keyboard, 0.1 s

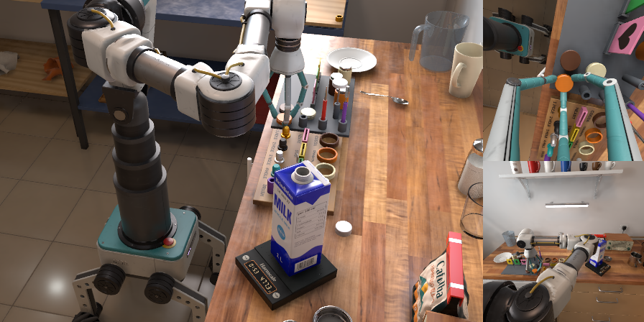R 108 838 1203, 0 100 0, 89 0 -46, 33, tips 0 -22 198, 21 12 199, -20 12 199. Base. Camera 1770, 0 63 77, 100 0 0

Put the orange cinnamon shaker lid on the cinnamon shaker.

> r17 x15
